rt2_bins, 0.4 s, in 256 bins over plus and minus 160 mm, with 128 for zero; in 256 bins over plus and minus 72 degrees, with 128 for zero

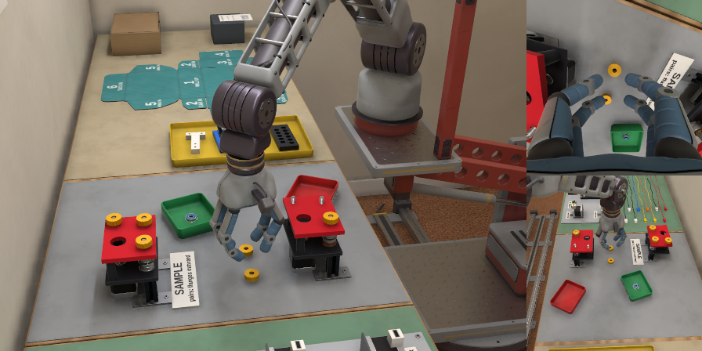R 727 515 865, -1 -1 -100, 96 29 -1, 30, tips 18 -23 146, 18 23 147, -18 23 147, -18 -22 146. Camera 839 1392 1502, -14 -86 -50, -99 16 0

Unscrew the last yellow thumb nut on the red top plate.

0 93 129 177 128 127 44 196 128 128 128 128 128 128 128 128 128 128 128 128
